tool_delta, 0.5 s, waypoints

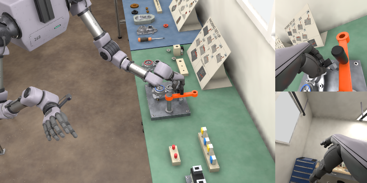R -306 868 772, 59 44 -67, -7 -80 -59, 96, tips 15 -12 123, 26 105 124, 5 106 125, -16 106 122, -40 102 103. L 145 1223 1384, 0 100 0, -75 0 -66, 14, tips 15 -32 124, 22 -61 125, 5 -61 125, -12 -43 56, -28 -40 50. Base. Camera 1333, -5 66 75, 100 7 0

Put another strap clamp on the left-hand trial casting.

R500500500500500500500 L501500507500501501486t503476491i499512496m500511495r500500500l500501501 B500500500
